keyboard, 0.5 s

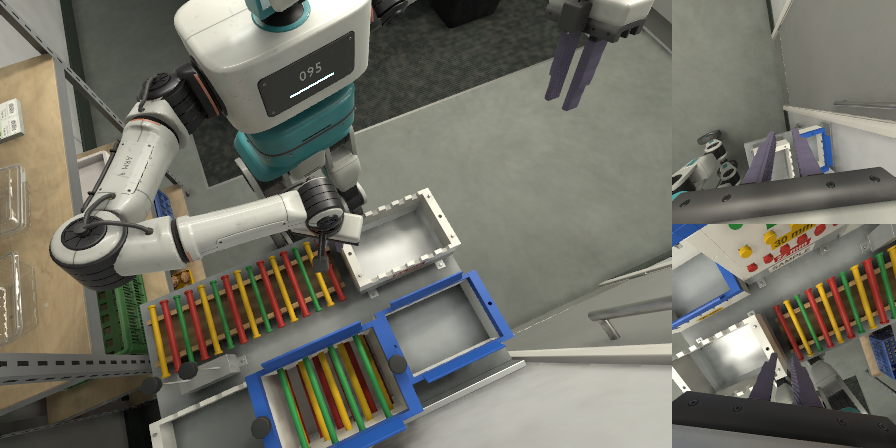R -40 726 240, 2 100 6, -98 0 20, 25. L 381 493 432, 13 94 -32, 36 -34 -87, 30. Base. Camera 912, -4 93 37, 100 4 0

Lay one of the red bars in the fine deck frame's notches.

R> a23 f61 s26 k2 q21
